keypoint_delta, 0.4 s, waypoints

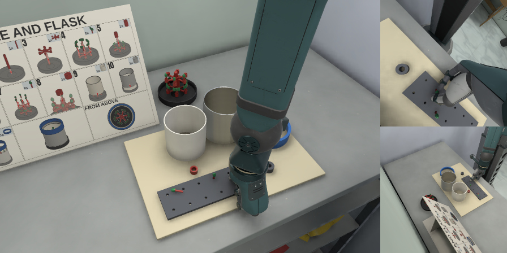R 95 558 351, -26 80 54, 35 60 -72, 6, tips 20 19 125, 20 40 114, 6 40 64. Base. Camera 573, 0 72 70, 100 1 0

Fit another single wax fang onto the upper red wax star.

R500500500502503497498497503t500503500i500500500m500500500 B500500500
